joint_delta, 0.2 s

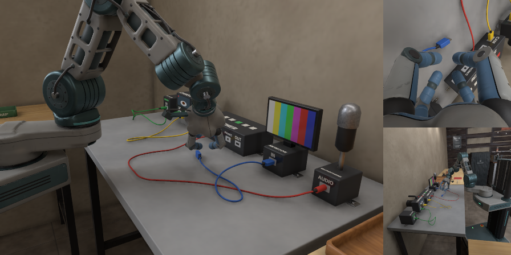R joints 39 39 24 119 -51 39 -36, 458 -322 81, 55 33 -76, 83 -24 49, 33, tips 0 -26 158, 27 0 157, 0 26 158, -27 0 158. Torso joints 531. Base. Camera -237 -788 391, 76 57 -31, 60 -80 0

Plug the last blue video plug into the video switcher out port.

R489518477563517454381501t500499500i500500500m500501500r500500500 B500500500
